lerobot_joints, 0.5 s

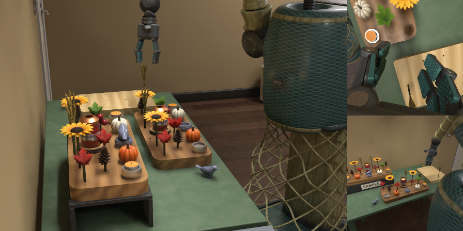R joints 170 5 -33 128 21 -39 -85, 511 -454 261, 17 12 -98, 57 -82 0, 60. Torso joints 554. Camera 1636 1153 746, -58 -73 -35, -78 62 0
{"j1.pos": 169.7, "j2.pos": 4.6, "j3.pos": -33.3, "j4.pos": 127.8, "j5.pos": 21.2, "j6.pos": -38.8, "j7.pos": -84.9, "grip.pos": 54, "t1.pos": 554.3}

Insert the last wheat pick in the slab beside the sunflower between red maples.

{"j1.pos": 167.5, "j2.pos": 6.0, "j3.pos": -47.8, "j4.pos": 125.1, "j5.pos": 22.7, "j6.pos": -43.3, "j7.pos": -99.3, "grip.pos": 50, "t1.pos": 554.1}
